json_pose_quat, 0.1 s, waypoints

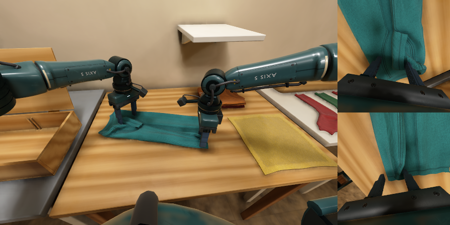R 393 -172 816, -11 3 -99, 96 -26 -11, 50. L 546 106 817, -9 7 -99, -74 66 11, 65. Base. Head -8 40. Camera 113 -12 1187, 76 -11 -64, -14 -99 0
{"right": {"position": [0.393, -0.172, 0.816], "rotation": [0.045, -0.793, -0.607, 0.036], "gripper": 0.050}, "left": {"position": [0.546, 0.106, 0.817], "rotation": [0.025, 0.407, -0.912, -0.052], "gripper": 0.065}, "base": [0.000, 0.000, 0.000], "head": [-0.139, 0.700]}

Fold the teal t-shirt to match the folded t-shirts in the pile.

{"right": {"position": [0.392, -0.172, 0.815], "rotation": [0.029, -0.794, -0.607, 0.023]}, "left": {"position": [0.545, 0.106, 0.817], "rotation": [0.018, 0.410, -0.911, -0.035], "gripper": 0.067}, "base": [-0.001, 0.000, 0.000], "head": [-0.137, 0.702]}
